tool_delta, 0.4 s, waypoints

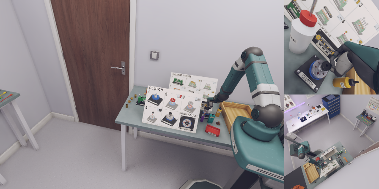R 626 794 1034, 0 100 1, 7 -1 100, 0, tips 14 43 105, 19 51 107, 6 43 70. Base. Camera 859, 3 55 83, 100 -6 0

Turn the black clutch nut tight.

R496447500501500500500t504505497i502493496m500500496 B500500499
